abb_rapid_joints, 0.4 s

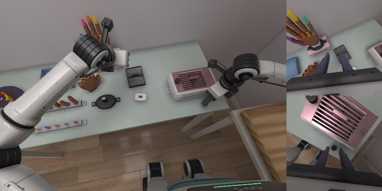R joints 86 35 -87 105 -93 91 41, 438 -126 48, 1 0 -100, 49 -87 0, 42. L joints 102 58 -92 103 -102 69 37, 591 267 181, 55 -11 -83, -19 -98 0, 40. Torso joints 295. Camera 214 187 642, 42 -2 -91, -7 -100 -2
T_ROB_R: MoveAbsJ [86.0,34.7,-87.3,105.0,-93.3,91.1,40.8], vmax, fine, tool0;
T_ROB_R: g_MoveTo 41.8;
T_ROB_L: MoveAbsJ [102.0,58.1,-91.6,103.3,-101.6,68.9,37.1], vmax, fine, tool0;
T_ROB_L: g_MoveTo 39.5;
Set_torso [294.9];

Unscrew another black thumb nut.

T_ROB_R: MoveAbsJ [94.1,30.7,-82.6,99.9,-85.0,98.5,52.0], vmax, fine, tool0;
T_ROB_L: MoveAbsJ [101.9,58.1,-91.6,103.3,-101.7,68.8,37.1], vmax, fine, tool0;
